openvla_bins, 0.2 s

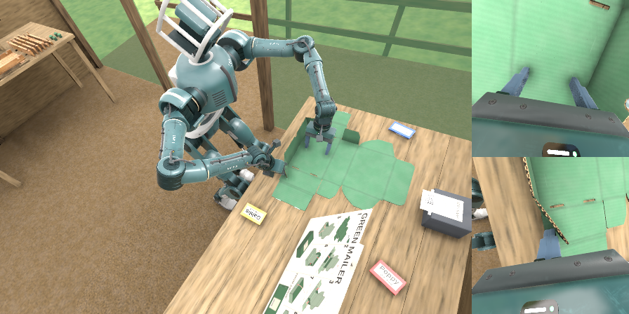R 193 62 1056, 59 31 74, 74 15 -65, 0. L 356 -38 1112, 8 68 73, -84 -34 42, 80. Base. Camera 1744, -16 -57 -80

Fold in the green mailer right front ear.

152 124 122 142 109 138 1 128 128 128 128 128 128 186 128 128 128
